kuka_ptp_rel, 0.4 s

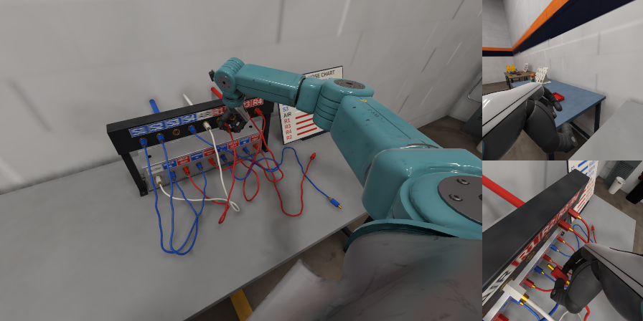R joints 84 52 -79 71 69 -88 129, 580 -416 1047, 32 39 -86, -20 -86 -46, 3, tips 19 34 106, 19 58 108, 7 46 62. L joints -32 38 38 134 22 -50 79, 394 475 1063, 67 -21 -71, -52 -81 -25, 17, tips 17 -25 106, 17 -70 107, 6 -44 74. Torso joints 387. Base. Head -42 42. Camera 105 -56 1450, 55 -50 -67, -67 -74 0

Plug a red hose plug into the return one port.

R: PTP_REL {A1 1.78, A2 -7.95, A3 0.03, A4 -17.03, A5 1.15, A6 0.01, A7 -14.17}
R: GRIP(0.0)
R: SET_index({index_x 0.5, index_y -0.4, index_z -1.0})
L: PTP_REL {A1 -0.12, A2 -0.09, A3 0.11, A4 0.16, A5 0.00, A6 -0.01, A7 -0.01}
L: GRIP(16.6)
